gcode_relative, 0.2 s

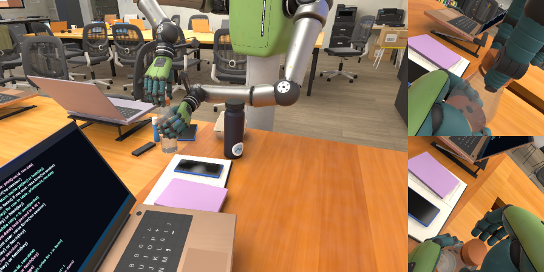R 562 6 200, -1 -1 -100, 85 53 -2, 49, tips 15 15 124, 21 79 126, 4 79 126, -12 79 122, -28 81 109. L 586 -7 104, 83 -35 -43, -40 -92 -2, 29, tips 15 -20 123, 21 -64 124, 4 -65 125, -12 -73 121, -27 -76 109. Camera 1053 717 489, -61 -65 -45, -72 69 -2

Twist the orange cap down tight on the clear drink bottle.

T1 G91 G1 X-1.3 Y-0.8 Z0.7 A0.2 B-0.1 C12.6 S48.9
T2 G91 G1 X0.0 Y0.0 Z0.0 A0.0 B0.0 C0.0 S14.6
